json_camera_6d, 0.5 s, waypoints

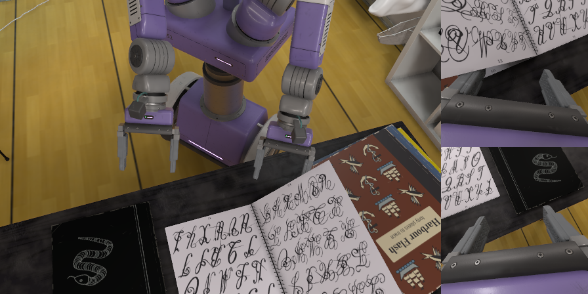R -155 37 740, -9 96 26, -99 -6 -13, 94. L 135 70 790, -15 93 34, -96 -22 16, 94. Camera 754, 1 -55 -83
{"right": {"position": [-0.155, 0.037, 0.740], "rotation": [0.111, 0.271, -0.956, -0.990, -0.055, -0.131], "gripper": 0.094}, "left": {"position": [0.135, 0.070, 0.790], "rotation": [-0.225, 0.306, -0.925, -0.962, -0.218, 0.162], "gripper": 0.094}}

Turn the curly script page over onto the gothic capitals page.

{"right": {"position": [-0.155, 0.037, 0.740], "rotation": [0.111, 0.271, -0.956, -0.990, -0.055, -0.131], "gripper": 0.094}, "left": {"position": [0.115, 0.022, 0.771], "rotation": [-0.140, 0.387, -0.911, -0.987, -0.129, 0.097], "gripper": 0.094}}
